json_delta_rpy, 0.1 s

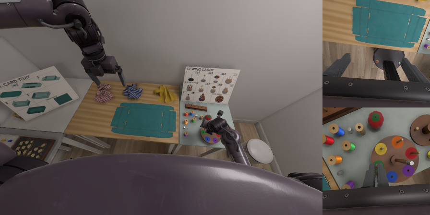R 404 -297 122, 31 -14 -94, -41 -91 0, 4. L 461 249 463, 0 0 -100, 0 -100 0, 110. Base. Camera 122 4 821, 52 3 -85, 5 -100 0

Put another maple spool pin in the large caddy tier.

{"right": {"position": {"x": -2.3, "y": 0.0, "z": -2.1}, "grip": 0.00}}
